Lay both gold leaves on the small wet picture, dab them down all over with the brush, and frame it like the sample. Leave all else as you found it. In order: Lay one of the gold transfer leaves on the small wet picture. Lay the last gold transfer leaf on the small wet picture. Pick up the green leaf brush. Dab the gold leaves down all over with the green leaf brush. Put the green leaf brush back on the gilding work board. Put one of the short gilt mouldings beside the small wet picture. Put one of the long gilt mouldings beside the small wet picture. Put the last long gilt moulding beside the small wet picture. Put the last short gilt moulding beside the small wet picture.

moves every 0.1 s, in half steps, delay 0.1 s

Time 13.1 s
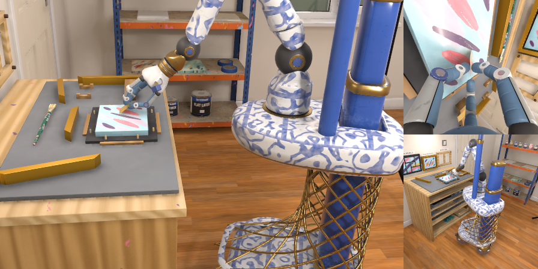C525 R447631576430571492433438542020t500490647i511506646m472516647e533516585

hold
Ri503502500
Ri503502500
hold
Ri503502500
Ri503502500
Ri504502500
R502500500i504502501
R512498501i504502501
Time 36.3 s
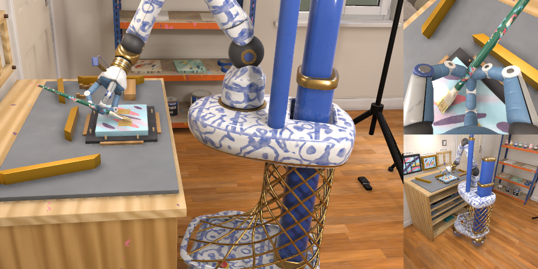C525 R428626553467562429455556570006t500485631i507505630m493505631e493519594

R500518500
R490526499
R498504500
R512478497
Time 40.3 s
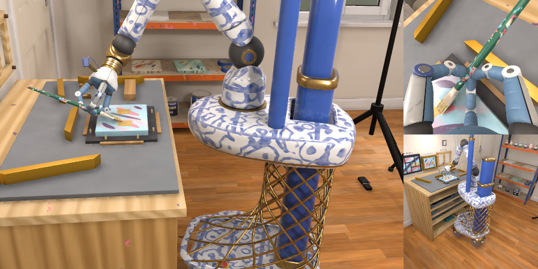C525 R419629552468562429456557569006t500484631i507506630m493504631e487523593

R522478502
R518496502
R500518500
R490526499
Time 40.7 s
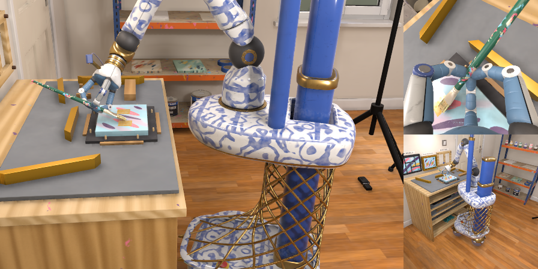C525 R423627552467562429456556570006t500484631i507505630m493505631e489521594

R498504500
R511476509
R508470537
R497480567
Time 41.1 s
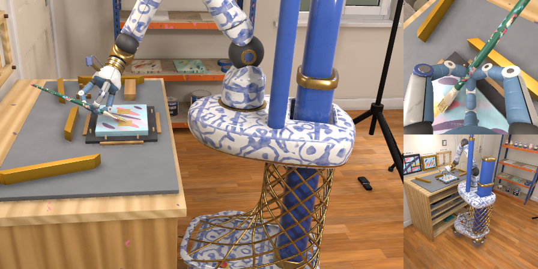C525 R423626554467562429456556570006t500484631i507505630m493505631e491520595

R492494581
R495504573
R496506543
R499502514
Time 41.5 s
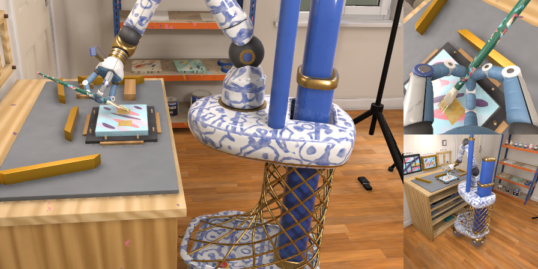C525 R422625569467562429455557569006t500484631i507505630m493505631e489521600

hold
R500500500
R498500498
R491502495502502500500
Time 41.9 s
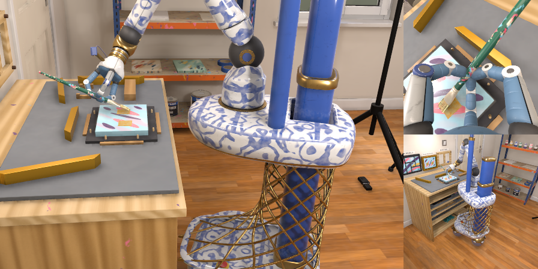C525 R422625570467562429455557569006t500484631i507505630m493505631e489521600

R483508494502504498500
R479522494
R484528498
R498502500
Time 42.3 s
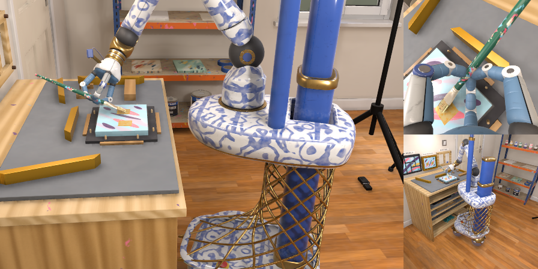C525 R418629569467563430457557571006t500484631i507505630m493504631e485524600

R514476501
R522478502
R518496502
R502518500
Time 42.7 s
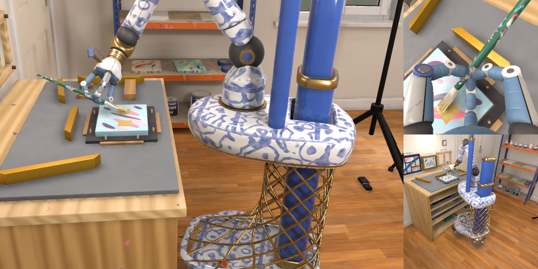C525 R421626569466563430457556571006t500484631i507505630m493505631e489522600

R490526499
R496502500
R512476503
R522478502
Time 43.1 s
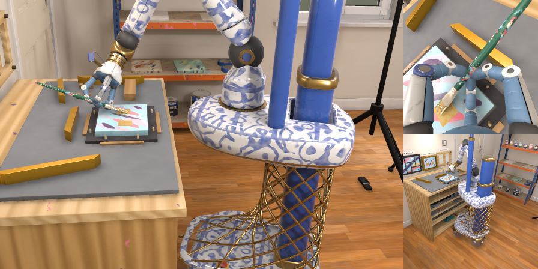C525 R421628569467563430457556571006t500484631i507505630m493505631e489522600

R518496502i499490496m502492496
R502520500
R488526499
R496502500
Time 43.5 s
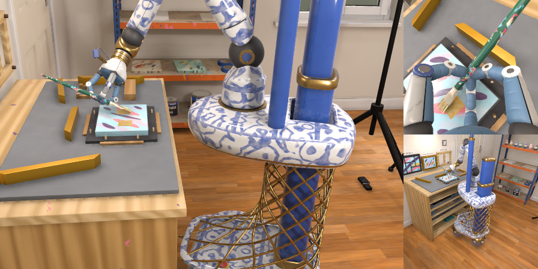C525 R423629569467563430457556571006t500484631i507505630m493504631e488523600

R513476507
R512478523
R497496532e494504505
R486518521
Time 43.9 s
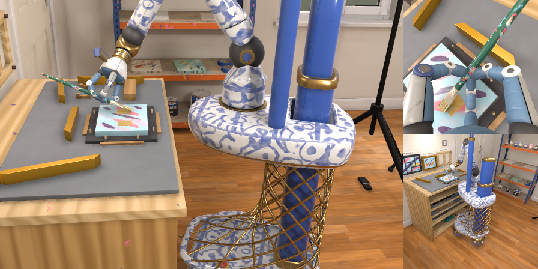C525 R424626572466563430457556571006t500484631i507505630m493505631e490521601

R486526503
R500504498
R510478499
R502476500
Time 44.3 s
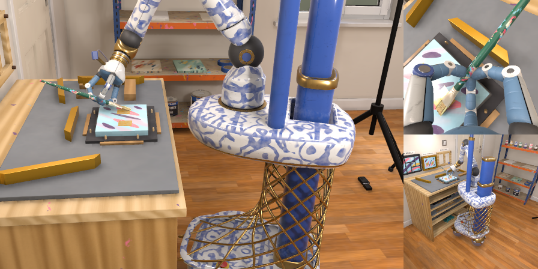C525 R422628574467563430457556571006t500484631i507505630m493505631e489522601

R486494499
R480518498
R484526498
R500502500
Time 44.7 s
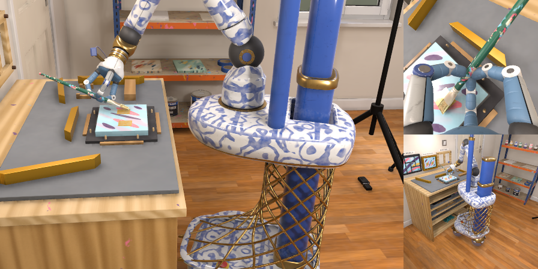C525 R420628574467563430457556571006t500484631i507505630m493504631e486524601

R510478501
R502478500
R486496499
R480518498
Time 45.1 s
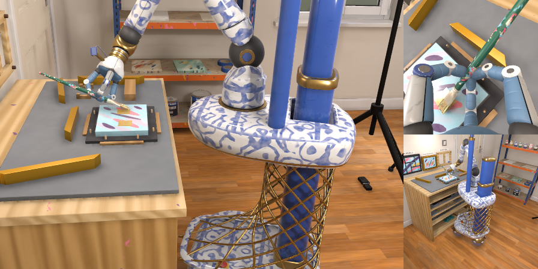C525 R420626574467563430457556571006t500484631i507505630m493505631e488523601

R484526498
R500502500
R510476503
R502476502
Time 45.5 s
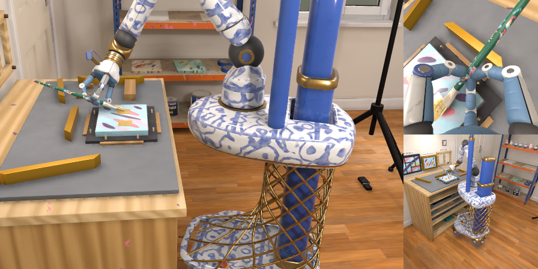C525 R418628573467563430457557571006t500484631i507505630m493505631e487523601

R486496497
R480520496
R484526498
R500502502
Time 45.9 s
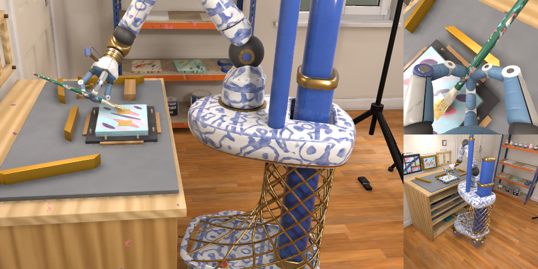C525 R416629573467563430457557570006t500484631i507505630m493504631e484526601

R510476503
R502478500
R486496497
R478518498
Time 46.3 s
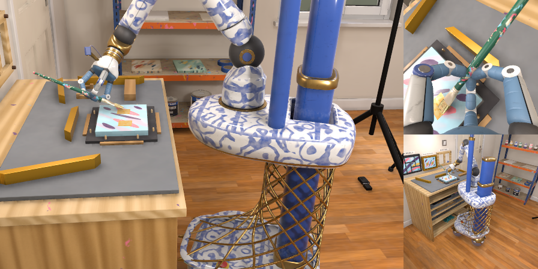C525 R416626573467563430457556571006t500484631i507505630m493505631e485524601

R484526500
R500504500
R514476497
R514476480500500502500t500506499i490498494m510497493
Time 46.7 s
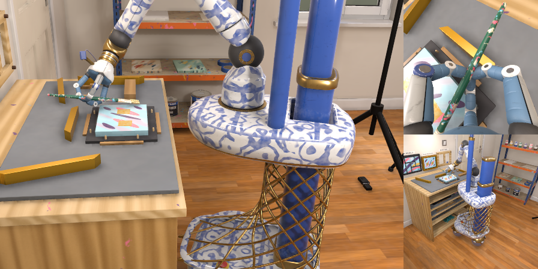C525 R414628573467563430457557571001t500489628i507500629m493501630e485525601

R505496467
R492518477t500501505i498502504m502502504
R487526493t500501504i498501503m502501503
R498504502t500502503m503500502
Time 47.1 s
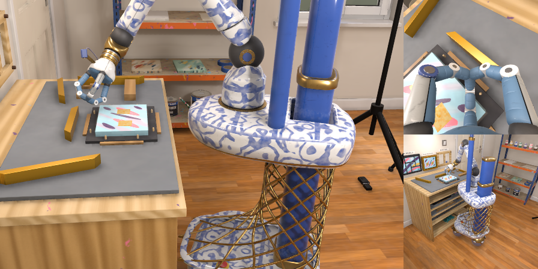C525 R414628568466563430457556571000t500491631i507503632m493503632e483526600

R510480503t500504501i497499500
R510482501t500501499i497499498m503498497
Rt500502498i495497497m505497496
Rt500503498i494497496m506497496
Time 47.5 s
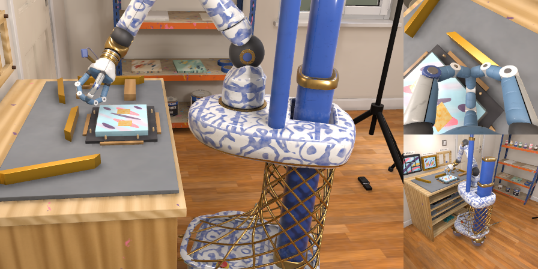C525 R415627568466563430457556571000t500492633i507503634m493504634e486524600

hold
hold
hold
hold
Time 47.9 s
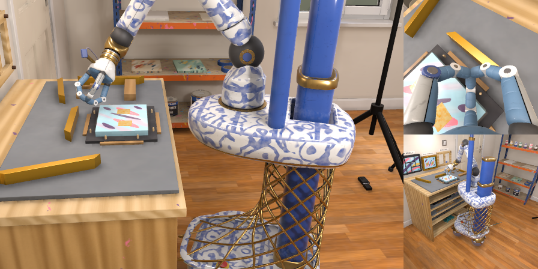C525 R415627568466563430457556571000t500492633i506503634m494504634e486524600

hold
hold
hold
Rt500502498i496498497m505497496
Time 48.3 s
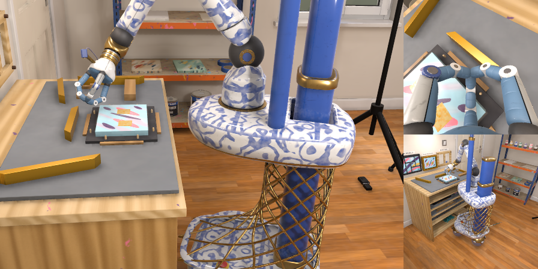C525 R415627568466563430457556571000t500492633i506503634m494504634e486524600

hold
R500498504502502500500m504497496
R504496522506506499500t500497499i501501498m499500498
R511492545512512497500t500489500i509506499m491505499
R518486575520518494500t500485501i514508499m486508499
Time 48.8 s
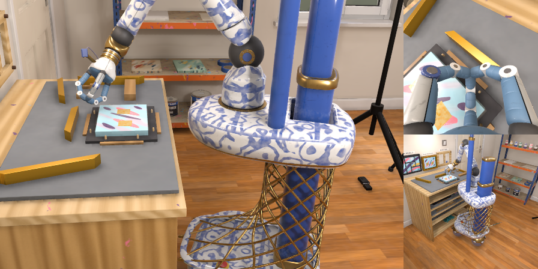C525 R415626572464565433459554574001t500491632i507503633m493503633e488522600

R522484598527524493500t500488501
R523482606531528493500
R523482606531528491500m497502500
R525484606531528491500
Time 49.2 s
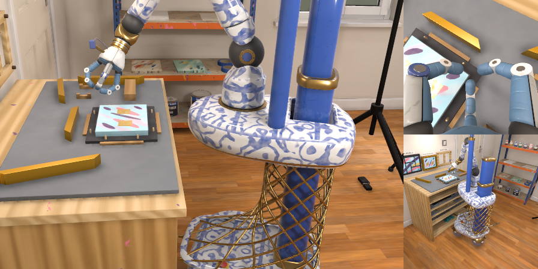C525 R419623593458578454476540589029t500477633i520511632m480511633e500515600

R527486606529528491500
R531486605527530491500
R533488605525530491500
R537490605525530491500
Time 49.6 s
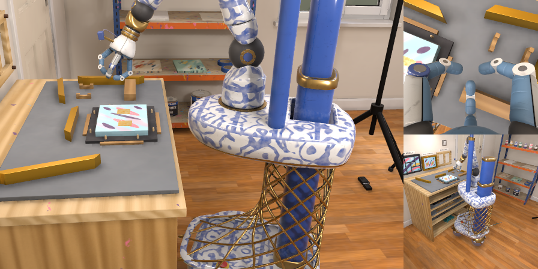C525 R425621616456587480498522598030t500477633i520511632m480511633e508512600

R540494602523530492500
R546496600519530492500
R548498600517532492500
R552498599515532492500
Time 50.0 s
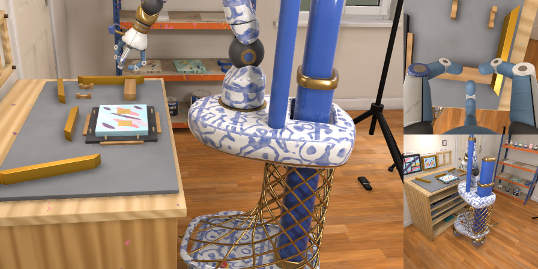C525 R434620639459591503521507598030t500477633i520511632m480511633e511511600

R556500597514532495500
R562504594512532495500
R563506592510532495500
R567506590506532495500
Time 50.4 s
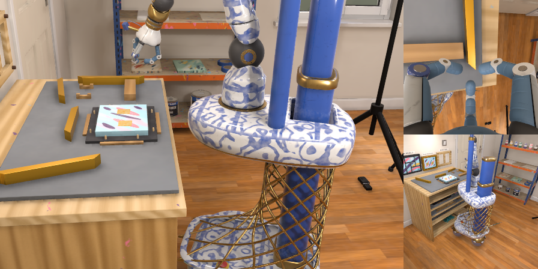C525 R447620660465592519543497590030t500477633i520511632m480511633e511511602

R571508587504532498500e481508514
R573510587502532498500
R577512583500532498500
R580518578500532498500
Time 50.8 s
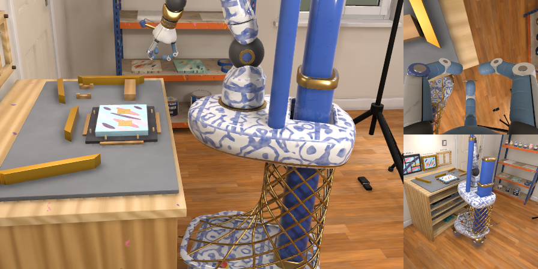C525 R462622679472592528563495578030t500477633i520511632m480511633e507513607

R580522574500532498500
R581528570498532498500
R583534566496530500500
R584540560496528500500
